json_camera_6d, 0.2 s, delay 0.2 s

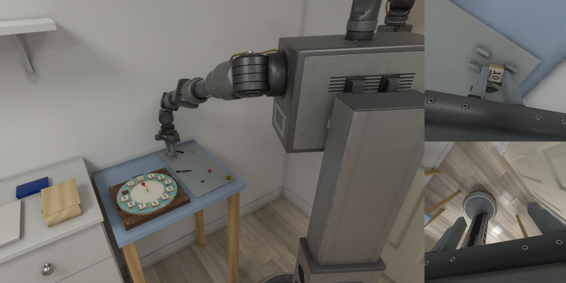R 712 -346 1068, 4 86 50, 100 -5 1, 110. L -216 56 1373, 4 86 51, -77 -29 56, 25. Camera 755, -4 -86 -50
{"right": {"position": [0.712, -0.346, 1.068], "rotation": [-0.030, -0.503, 0.864, 0.999, -0.050, 0.005], "gripper": 0.110}, "left": {"position": [-0.216, 0.056, 1.373], "rotation": [-0.634, 0.415, -0.653, -0.772, -0.292, 0.564], "gripper": 0.025}}

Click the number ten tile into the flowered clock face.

{"right": {"position": [0.712, -0.346, 1.068], "rotation": [-0.029, -0.503, 0.864, 0.999, -0.050, 0.005], "gripper": 0.110}, "left": {"position": [-0.221, 0.033, 1.349], "rotation": [-0.633, 0.415, -0.653, -0.773, -0.293, 0.563], "gripper": 0.000}}
